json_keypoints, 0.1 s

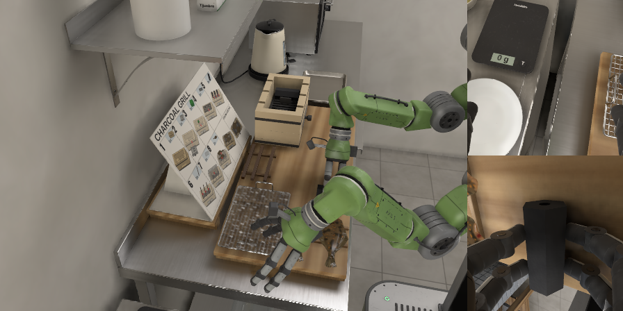R 432 59 972, 0 49 -87, 0 -87 -49, 29, tips 19 -22 146, 18 23 146, -18 23 146, -18 -22 146. L 568 430 1087, 63 14 -77, 21 -98 0, 126, tips 18 74 147, 18 -74 147, -18 -74 147, -18 74 147. Base. Camera 459 1047 1866, 20 -75 -62, -97 -24 -2
{"right": {"points": [432.6, 0.4, 1076.4, 432.4, 80.2, 983.5, 432.6, 37.3, 959.5], "thumb": [18.5, -21.9, 146.3], "index": [18.4, 23.3, 146.5], "middle": [-18.4, 23.1, 146.3], "ring": [-18.4, -22.2, 146.0]}, "left": {"points": [492.4, 413.6, 1179.0, 583.3, 358.5, 1087.1, 552.6, 501.3, 1087.2], "thumb": [18.4, 74.0, 146.6], "index": [18.4, -74.1, 146.5], "middle": [-18.4, -74.1, 146.5], "ring": [-18.4, 74.0, 146.6]}, "base": [0.0, 0.0, 0.000]}

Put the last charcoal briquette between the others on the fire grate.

{"right": {"points": [433.2, 0.0, 1088.7, 433.0, 73.3, 992.2, 433.1, 43.4, 975.5], "thumb": [18.5, -8.5, 141.7], "index": [18.4, 3.4, 139.5], "middle": [-18.4, 3.7, 139.8], "ring": [-18.4, -3.7, 139.6]}, "left": {"ring": [-18.4, 74.1, 146.5]}}
